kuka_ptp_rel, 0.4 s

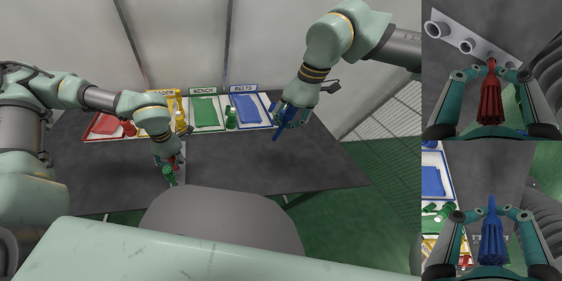R joints 108 40 -93 108 -112 115 46, 458 -179 1059, 0 0 -100, -97 26 0, 12, tips 0 -15 146, 14 7 146, -10 6 146. L joints 98 46 -103 140 -122 97 -42, 334 184 928, 0 0 -100, -27 -96 0, 12, tips 0 13 146, 13 -8 146, -13 -7 146. Torso joints 356. Base. Head 8 52. Camera 100 11 1384, 61 9 -79, 14 -99 0

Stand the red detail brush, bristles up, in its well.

R: GRIP(0.6)
L: PTP_REL {A1 2.59, A2 0.24, A3 1.84, A4 0.03, A5 3.36, A6 1.48, A7 -1.23}
L: GRIP(0.1)
